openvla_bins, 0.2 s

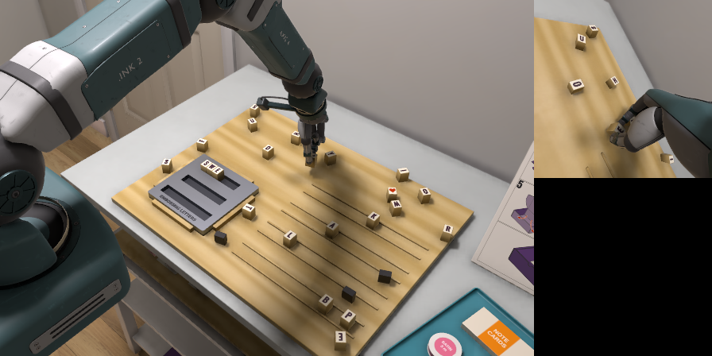R 99 -51 1181, 2 90 44, 39 -41 82, 6, tips 15 31 125, 16 61 126, 6 44 70. Base. Camera 1627, -1 -74 -68

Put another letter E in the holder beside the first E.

121 118 116 129 136 146 0 128 127 128 128 128 128 128 128 127 128 128 128
